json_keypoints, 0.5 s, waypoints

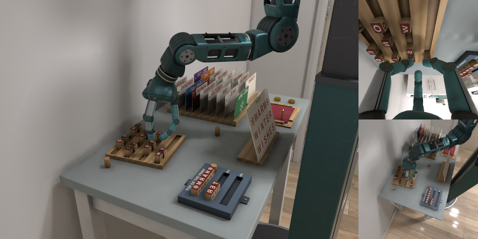R 280 286 68, -11 40 -91, -95 22 21, 24, tips 0 -20 153, 17 10 152, -17 10 152. Base. Camera -238 854 472, 55 -72 -43, -80 -60 -1
{"arm": {"points": [293.2, 237.8, 177.4, 300.7, 280.8, 63.6, 259.2, 290.6, 72.9], "thumb": [0.0, -20.3, 152.6], "index": [17.2, 9.9, 151.9], "middle": [-17.4, 10.1, 152.2]}, "base": [0.0, 0.0, 0.000]}

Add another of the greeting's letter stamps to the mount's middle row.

{"arm": {"points": [364.0, 221.0, 168.8, 372.9, 263.3, 54.7, 330.5, 273.4, 63.8], "thumb": [0.0, -20.2, 152.6], "index": [17.8, 9.7, 152.1], "middle": [-17.7, 10.5, 152.3]}, "base": [0.2, 0.0, 0.000]}
